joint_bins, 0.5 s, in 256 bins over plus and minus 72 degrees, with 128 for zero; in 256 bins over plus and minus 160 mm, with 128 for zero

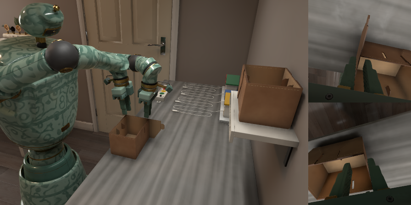R joints 130 -3 -111 94 -96 81 -112, 458 69 139, 14 -1 -99, 2 100 -1, 30. L joints 97 19 -75 82 132 -130 -71, 555 80 132, -6 0 -100, -1 -100 0, 15. Torso joints 217. Base. Camera 850 -725 606, -28 85 -44, 95 32 1

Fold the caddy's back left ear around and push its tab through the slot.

126 125 127 122 127 128 125 71 128 114 136 94 110 129 104 34 128 128 128 128
